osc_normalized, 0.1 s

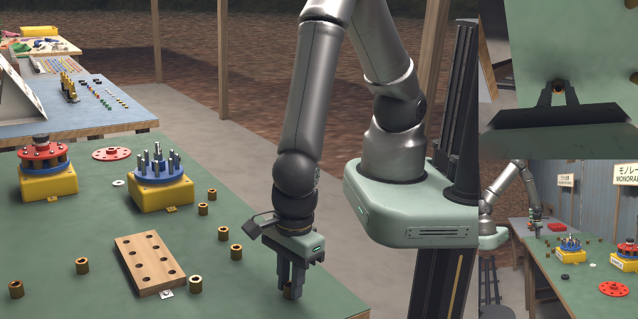R 324 322 20, 1 1 -100, 59 -81 0, 23. Base. Camera 434 1013 527, -3 -94 -35, -100 3 0

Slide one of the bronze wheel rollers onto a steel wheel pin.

[0.003, -0.003, 0.010, 0.000, 0.000, 0.000, 1.00, 0.000, 0.000, 0.000]
